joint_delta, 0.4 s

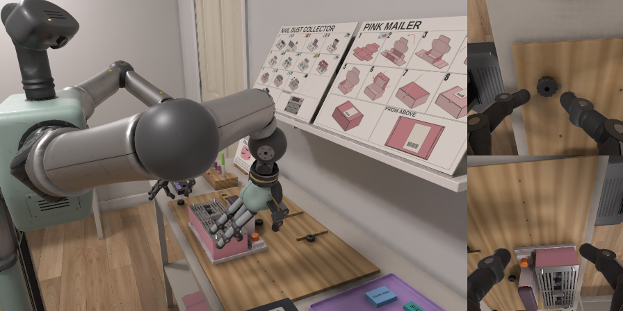R joints 125 61 -120 118 -71 23 -32, 465 -268 175, 1 25 -97, -100 1 -1, 74, tips 0 -47 145, 23 102 129, 0 45 146, -23 102 129. L joints 116 54 -130 128 -67 1 -29, 408 273 57, 0 0 -100, 99 -14 0, 32, tips 0 26 145, 23 -103 129, 0 -24 147, -23 -103 129. Torso joints 663. Base. Camera 145 -936 614, 35 88 -32, 92 -39 -4

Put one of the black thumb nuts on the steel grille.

R498500499500502498500501t500500500i500499501m500500500r500500500 L466507526492489485493505t500502500i500500500m500497500r500500500 T501 B500500500
